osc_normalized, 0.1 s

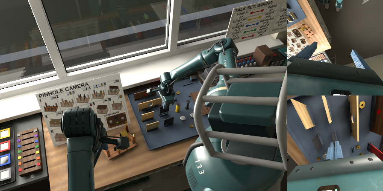R 324 -455 91, 1 -1 -100, 58 -82 1, 3. L 390 146 567, 0 0 -100, 0 100 0, 110. Base. Camera 171 393 1226, 19 -60 -77, -96 -28 -2

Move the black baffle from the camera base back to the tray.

[-0.002, -0.002, -0.009, 0.014, -0.002, 0.001, 1.00, 0.000, 0.000, 0.000, 0.000, 0.000, 0.000, -1.00, 0.000, 0.000, 0.000]
